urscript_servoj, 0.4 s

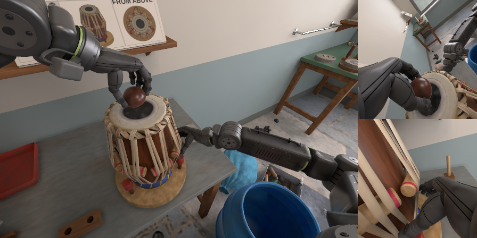R joints 37 59 -54 121 68 -29 61, 466 -85 848, -11 81 -57, 99 14 1, 81, tips 13 -11 103, 18 89 104, 3 90 105, -10 90 102, -24 88 85. L joints 106 38 -71 115 96 -69 26, 426 1 1101, 8 -11 -99, -51 85 -14, 42, tips 13 -8 104, 19 -61 105, 4 -64 105, -11 -58 102, -24 -57 92. Torso joints 614. Base. Head -14 43. Camera 134 -21 1290, 71 -18 -68, -24 -97 0
servoj([0.6373, 1.0361, -0.9344, 2.1045, 1.1899, -0.5044, 1.0647]) # right
rq_move(0) # right
set_thumb([0.013, -0.011, 0.103]) # right
set_index([0.018, 0.089, 0.104]) # right
set_middle([0.003, 0.090, 0.105]) # right
set_ring([-0.010, 0.090, 0.102]) # right
set_little([-0.024, 0.088, 0.085]) # right
servoj([1.8509, 0.6621, -1.2399, 2.0156, 1.6700, -1.1976, 0.4454]) # left
rq_move(122) # left
set_thumb([0.013, -0.008, 0.104]) # left
set_index([0.019, -0.061, 0.105]) # left
set_middle([0.004, -0.064, 0.105]) # left
set_ring([-0.011, -0.058, 0.102]) # left
set_little([-0.024, -0.057, 0.092]) # left
set_torso([0.614])
set_base([0.000, 0.000, 0.0000])
set_head([-0.2452, 0.7481])

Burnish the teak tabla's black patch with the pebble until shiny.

servoj([0.6368, 1.0368, -0.9344, 2.1047, 1.1908, -0.5032, 1.0638]) # right
set_middle([0.003, 0.089, 0.106]) # right
set_little([-0.024, 0.088, 0.086]) # right
servoj([1.8054, 0.6540, -1.2676, 2.0669, 1.6013, -1.1541, 0.4837]) # left
rq_move(170) # left
set_thumb([0.015, -0.042, 0.096]) # left
set_index([0.017, -0.045, 0.100]) # left
set_middle([0.004, -0.051, 0.102]) # left
set_ring([-0.010, -0.055, 0.101]) # left
